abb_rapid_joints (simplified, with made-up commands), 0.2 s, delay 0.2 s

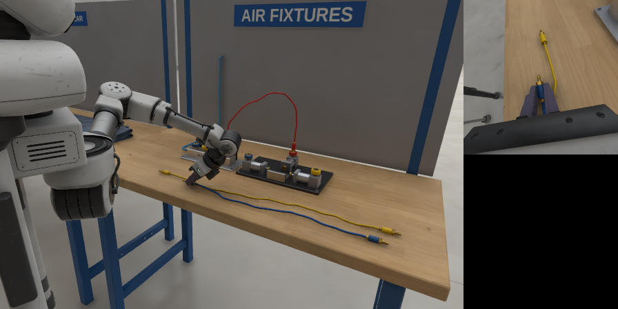R joints -68 112 104 116 -89 -109 22, 608 235 21, -29 61 -74, 90 43 0, 14. Torso joints 558. Camera 156 -655 490, 54 77 -35, 83 -56 2
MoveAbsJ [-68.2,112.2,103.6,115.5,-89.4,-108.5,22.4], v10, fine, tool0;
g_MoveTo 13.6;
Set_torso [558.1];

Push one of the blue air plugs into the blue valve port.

MoveAbsJ [-72.9,113.8,97.4,114.2,-91.5,-107.2,20.5], v150, fine, tool0;
g_MoveTo 0.3;
